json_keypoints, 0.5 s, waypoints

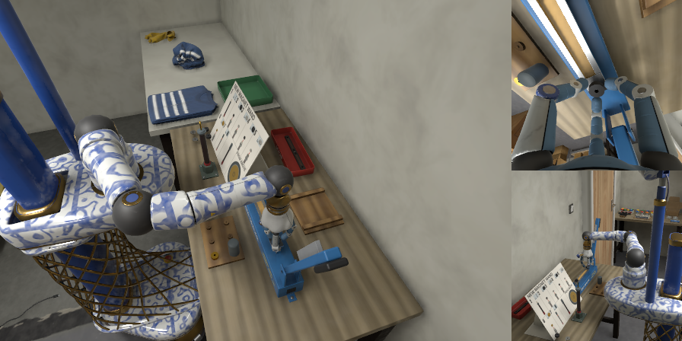R 488 -309 870, 1 0 -100, 56 -83 1, 30, tips 0 -23 146, 20 11 147, -20 11 146. Base. Camera 294 -781 1642, 20 70 -69, 95 -30 -2
{"arm": {"points": [486.9, -308.4, 990.0, 474.2, -288.2, 869.8, 502.0, -329.2, 870.2], "thumb": [0.0, -23.0, 146.5], "index": [19.8, 11.0, 146.5], "middle": [-19.6, 11.4, 146.1]}, "base": [0.0, 0.0, 0.000]}

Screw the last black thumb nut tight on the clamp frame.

{"arm": {"points": [487.3, -308.8, 989.6, 462.6, -311.3, 869.4, 513.8, -306.3, 869.8], "thumb": [0.0, -23.9, 146.5], "index": [20.2, 11.5, 146.9], "middle": [-20.5, 11.7, 146.4]}, "base": [0.1, -0.1, 0.000]}
